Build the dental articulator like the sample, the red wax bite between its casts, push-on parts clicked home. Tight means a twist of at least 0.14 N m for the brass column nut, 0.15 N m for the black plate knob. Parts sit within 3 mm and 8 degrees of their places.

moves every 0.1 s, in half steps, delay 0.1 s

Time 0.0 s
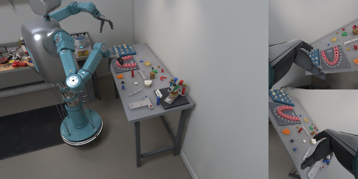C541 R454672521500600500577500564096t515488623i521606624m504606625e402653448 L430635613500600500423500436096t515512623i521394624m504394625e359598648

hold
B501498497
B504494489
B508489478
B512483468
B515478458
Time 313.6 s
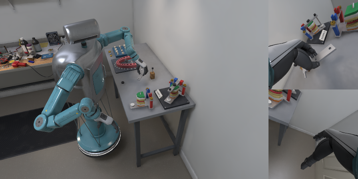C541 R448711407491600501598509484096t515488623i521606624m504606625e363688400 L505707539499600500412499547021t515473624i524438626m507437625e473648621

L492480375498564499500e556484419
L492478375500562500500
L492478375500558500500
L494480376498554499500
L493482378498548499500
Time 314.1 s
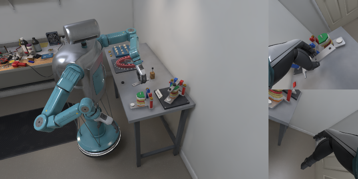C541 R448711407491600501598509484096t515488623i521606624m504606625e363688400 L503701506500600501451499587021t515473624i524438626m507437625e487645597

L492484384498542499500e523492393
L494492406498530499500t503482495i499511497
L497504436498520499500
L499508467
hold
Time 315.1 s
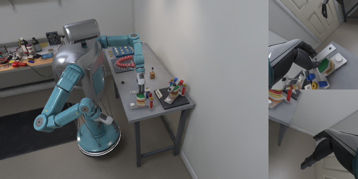C541 R448711406491600502598509484096t515488623i521606624m504606625e363688400 L501700481500600500478500598021t515473624i525438626m507437625e491645577

L501504503
L499506502
L500510500t504481495i497511496
L500516500
L500520500
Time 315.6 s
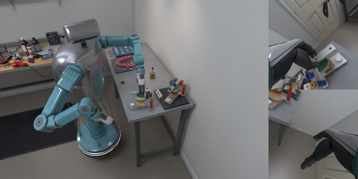C541 R448711407491600502598509484096t515488623i521606624m504606625e363688400 L502702482499600500476500597021t516474624i524438626m507437625e491647577

L500520500
L500518500
L500516500m499506498
L500512500
hold
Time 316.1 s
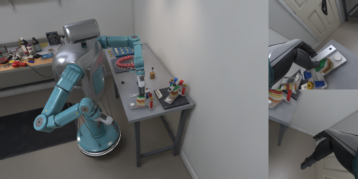C541 R448710407491600502598509484096t515488623i521606624m504606625e363688400 L502706482499600499476500597021t517473624i523438626m506438624e491649577

Lt502482495
hold
L499506502
L499496502
L499482502
L500470500
L500466500t501481495e500476500
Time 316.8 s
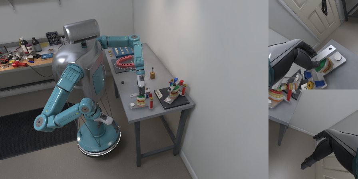C541 R448711406491600502598509484096t515488623i521606624m504606625e363688400 L502704482499600500476500597021t517473624i523438626m506438625e491647577

L500478500
hold
L500498500
hold
hold
L501500498500504506500
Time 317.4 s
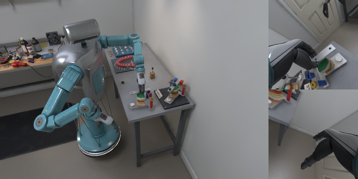C541 R448711407491600502598509484096t515488623i521606624m504606625e363688400 L502700482499600500476500597021t516473624i523438626m506437625e491645577

L503502499499506513500
L503504499498504510500
L502506501
L500510500
L500516500
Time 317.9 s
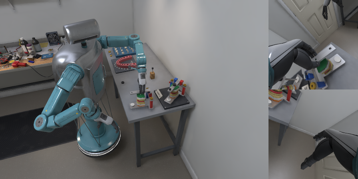C541 R448711407491600502598509484096t515488623i521606624m504606625e363688400 L502701482493600499479500598021t516473624i523438626m506437625e491648577

L500518500
L500520500
L500520500
L500518500
L500510500t501482495i499512496m500505499
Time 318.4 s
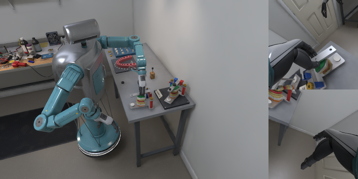C541 R448711407491600502598509484096t515488623i521606624m504606625e363688400 L502706481493600499479500598021t516473624i523438626m506438625e491650577

L501508503502500501500
hold
L500508500
L500506500
L501494503
